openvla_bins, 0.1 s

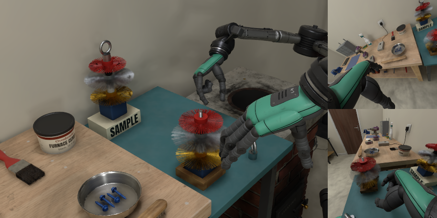R 147 -30 1235, 23 97 -7, -94 20 -28, 23, tips 15 20 124, 15 73 125, 7 43 74, -10 40 66, -21 39 60. L 159 74 643, 5 85 53, 97 8 -22, 96, tips 15 12 123, 21 -106 124, 4 -106 125, -13 -107 122, -28 -104 102. Base. Camera 793, -5 -85 -52

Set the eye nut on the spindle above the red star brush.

143 142 133 126 136 131 62 128 128 128 128 128 128 128 128 128 128 128 128 128 128 128 128 128 128 128 128 128 255 128 128 128 128 128 128 128 128 128 128 128 128 128 128 128 128 128 128
